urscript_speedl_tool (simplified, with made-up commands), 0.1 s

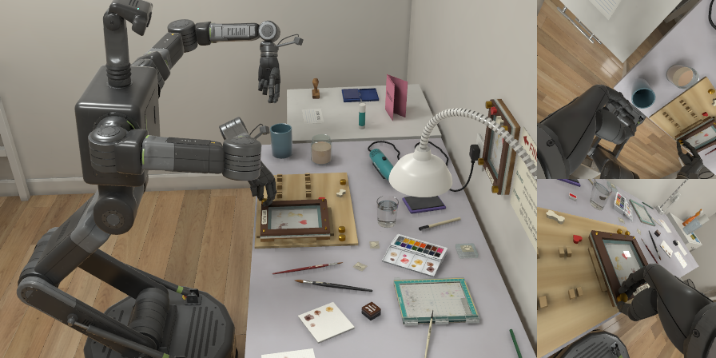R -70 1064 1602, 0 100 0, 65 0 -76, 13, tips 15 31 124, 24 59 126, 6 59 126, -10 43 56, -22 42 51. L -38 916 2010, -12 47 -88, -6 -88 -46, 23, tips 15 -27 124, 24 -66 125, 6 -66 125, -10 -40 66, -21 -39 59. Base. Camera 1117, -3 53 85, 100 5 0

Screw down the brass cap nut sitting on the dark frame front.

right: speedl(in_tool([0.000, 0.000, 0.000, 0.00, 0.02, 0.03]), a=5)
right: rq_move(218)
right: set_thumb([0.000, -0.012, 0.001])
right: set_index([0.000, 0.000, 0.000])
right: set_middle([0.000, 0.009, 0.001])
right: set_ring([0.000, 0.000, 0.000])
right: set_little([0.000, 0.000, 0.000])
left: speedl(in_tool([0.000, 0.000, 0.000, 0.00, 0.00, 0.00]), a=5)
left: rq_move(193)
left: set_thumb([0.000, 0.000, 0.000])
left: set_index([0.000, 0.000, 0.000])
left: set_middle([0.000, 0.000, 0.000])
left: set_ring([0.000, 0.000, 0.000])
left: set_little([0.000, 0.000, 0.000])
set_base([0.000, 0.000, 0.00])
